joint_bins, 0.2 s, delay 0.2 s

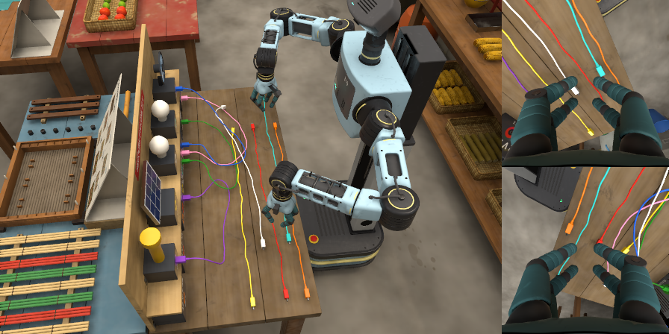R joints 73 49 -74 128 83 -99 49, 364 -140 138, 0 0 -100, 88 47 0, 22, tips 19 -19 131, 19 19 131, -19 19 131, -19 -19 131. L joints 99 89 -104 122 88 -86 2, 375 366 118, 0 -1 -100, -86 52 0, 21, tips 18 18 131, 19 -19 131, -19 -19 131, -19 19 131. Torso joints 654. Base. Camera 528 1017 1229, -6 -61 -79, -100 10 0

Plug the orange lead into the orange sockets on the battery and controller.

122 127 124 134 120 131 153 50 128 128 128 128 128 128 128 128 128 128 128 128 138 145 121 114 126 125 124 49 128 128 128 128 128 128 128 128 128 128 128 128 128 128 128 128
